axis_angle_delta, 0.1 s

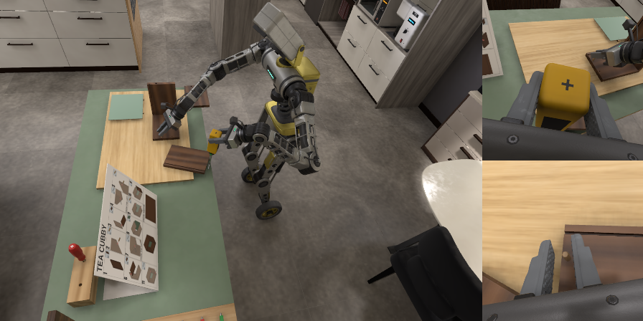R 679 3 931, 70 10 -71, 15 -99 0, 20. L 483 320 1178, 73 -50 -47, -57 -82 0, 42. Base. Camera 709 1097 2019, -27 -58 -77, -95 30 11

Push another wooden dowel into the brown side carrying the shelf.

right position: -0.1 0.0 0.4
left position: 0.0 0.0 0.1; rotation: -0.49 -0.87 0.05 0.1; gripper: 3.2
base: 0.0 0.0 0.0
